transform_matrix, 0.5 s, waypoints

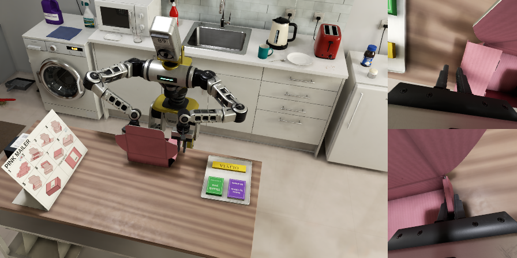R 463 -95 30, 53 3 -85, 6 -100 1, 9. L 414 181 81, 15 -1 -99, 6 -100 1, 20. Base. Camera 1682 557 1373, -73 -18 -65, -26 96 3
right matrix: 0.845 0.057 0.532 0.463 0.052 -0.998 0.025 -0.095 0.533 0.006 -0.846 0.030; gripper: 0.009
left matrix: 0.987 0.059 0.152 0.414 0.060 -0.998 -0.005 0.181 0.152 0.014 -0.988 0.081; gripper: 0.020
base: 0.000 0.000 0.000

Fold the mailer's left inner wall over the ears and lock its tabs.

right matrix: 0.837 0.060 0.544 0.463 0.052 -0.998 0.030 -0.095 0.544 0.003 -0.839 0.024; gripper: 0.007
left matrix: 0.965 0.055 0.255 0.417 0.187 -0.826 -0.532 0.205 0.182 0.561 -0.808 0.050; gripper: 0.042
